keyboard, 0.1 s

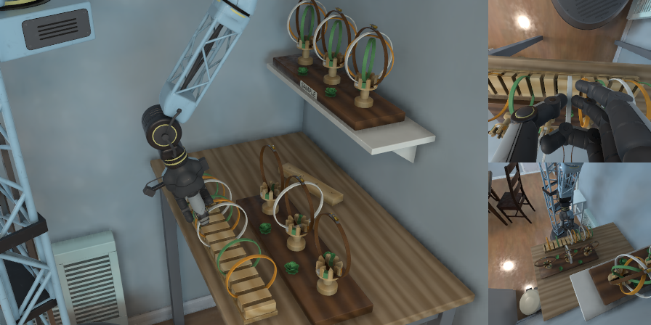R -112 809 1093, 27 96 10, -37 1 93, 5, tips 0 -16 176, 30 18 178, 0 13 177, -30 -25 119. Base. Camera 949, 0 51 86, 100 0 0

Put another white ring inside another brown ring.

> r3 x5
